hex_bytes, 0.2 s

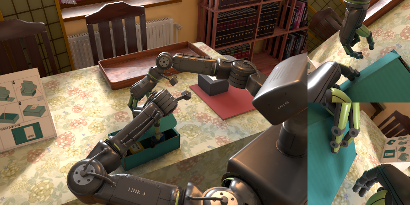R -82 681 905, -9 99 7, -87 -5 -48, 28, tips 15 25 124, 23 69 125, 6 69 126, -10 40 66, -21 39 60. L -44 651 754, -5 100 7, 53 9 -84, 95, tips 15 8 124, 24 -102 126, 6 -102 125, -10 -40 66, -22 -40 60. Base. Camera 1544, -3 58 81, 100 5 0

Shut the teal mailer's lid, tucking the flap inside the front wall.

8378298D980A7FF851B508008008008008008008008008008008008008008008007EC7D87FF7727FE85906C800800800800800800800800800800800800800800800800800800
